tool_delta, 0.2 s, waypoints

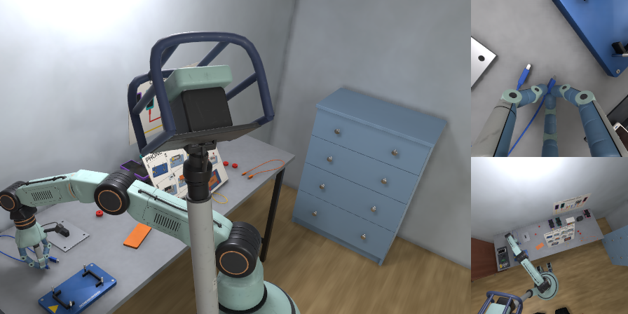R -523 1042 940, 23 96 -15, -33 -7 -94, 4, tips 0 -12 147, 8 7 146, -6 5 146. Base. Camera 1072, 6 51 86, 99 -11 0

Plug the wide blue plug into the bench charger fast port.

R501500497500500500496t500506497i496495497m504496498
